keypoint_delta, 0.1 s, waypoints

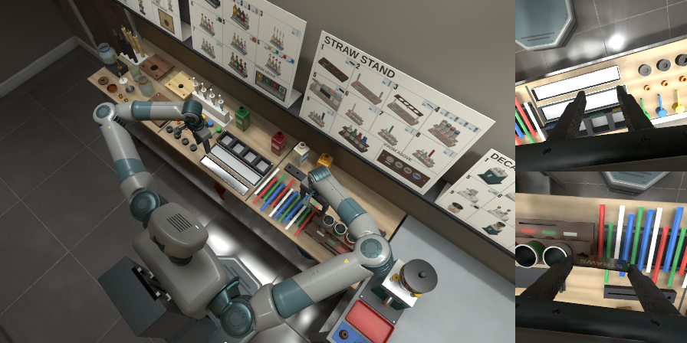R 213 1330 521, 3 100 -1, -71 3 70, 99. L -267 1290 794, 0 100 0, -68 0 73, 55. Base. Camera 1488, -1 89 46, 100 2 0

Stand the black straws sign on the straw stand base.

R549525381493499504507500489 L499500500501500501501500501 B500500500
